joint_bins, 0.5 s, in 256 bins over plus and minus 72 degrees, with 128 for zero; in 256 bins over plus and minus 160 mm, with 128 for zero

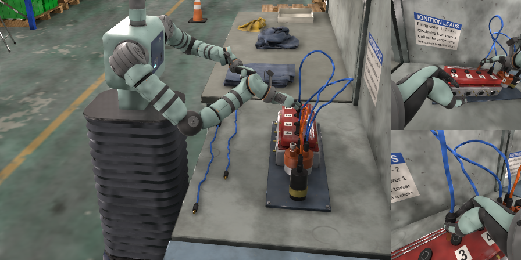R joints 44 13 -31 86 13 -76 133, 635 -37 1000, 56 56 -60, 71 -71 0, 8, tips 19 24 105, 13 51 106, 6 37 53. L joints 15 61 -27 126 50 -39 99, 438 160 1003, 15 -82 -55, -98 -17 0, 14, tips 12 -21 104, 13 -58 105, 5 -36 62. Torso joints 311. Base. Camera 573 -1705 1729, -18 88 -45, 98 18 -4

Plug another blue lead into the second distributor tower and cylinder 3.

128 128 128 128 128 128 128 0 127 127 129 129 126 127 128 128 128 128 128 128 128 128 128 128 43 128 128 128 128 128 128 128 128 128 128 128 128 128
